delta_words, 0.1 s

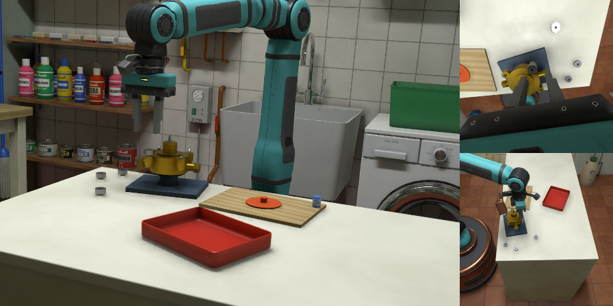R -172 205 1208, -1 100 0, -97 -1 24, 34. Camera 351, 1 21 98, 100 -6 0

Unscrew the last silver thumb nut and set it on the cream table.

R right 8 down 1 near 5 cw 9 tipright 1
